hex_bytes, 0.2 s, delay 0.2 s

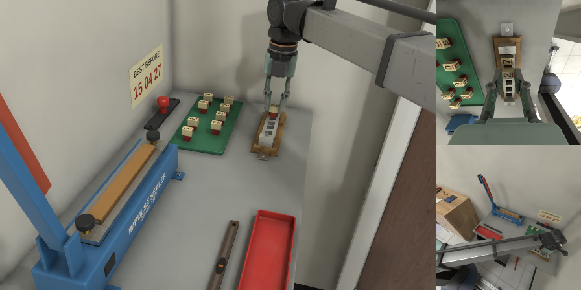R 161 429 865, 0 100 0, 97 0 -25, 23. Base. Camera 1345, 2 54 84, 100 -4 0

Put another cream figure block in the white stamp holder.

7FF7FE82780D819800CC6800800800
